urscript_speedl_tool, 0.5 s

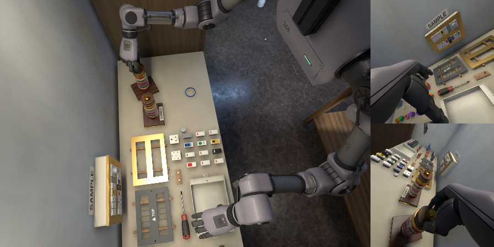R -231 839 619, 0 100 1, -14 1 -99, 34, tips 15 23 125, 23 71 126, 5 71 125, -11 40 66, -27 38 59. L 86 804 -31, 0 100 0, 95 0 30, 96, tips 15 12 123, 26 -105 124, 5 -106 125, -16 -106 122, -40 -102 103. Base. Camera 1062, 0 93 36, 100 0 0

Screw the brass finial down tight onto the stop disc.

speedl(in_tool([0.000, 0.000, -0.002, -0.02, 0.00, -0.77]), a=5) # right
rq_move(166) # right
set_thumb([0.000, 0.000, 0.000]) # right
set_index([0.000, 0.000, 0.000]) # right
set_middle([0.000, 0.000, 0.000]) # right
set_ring([0.000, 0.000, 0.000]) # right
set_little([0.000, 0.000, 0.000]) # right
speedl(in_tool([0.000, 0.000, 0.000, 0.00, 0.00, 0.00]), a=5) # left
rq_move(0) # left
set_thumb([0.000, 0.000, 0.000]) # left
set_index([0.000, 0.000, 0.000]) # left
set_middle([0.000, 0.000, 0.000]) # left
set_ring([0.000, 0.000, 0.000]) # left
set_little([0.000, 0.000, 0.000]) # left
set_base([0.000, 0.000, 0.000])
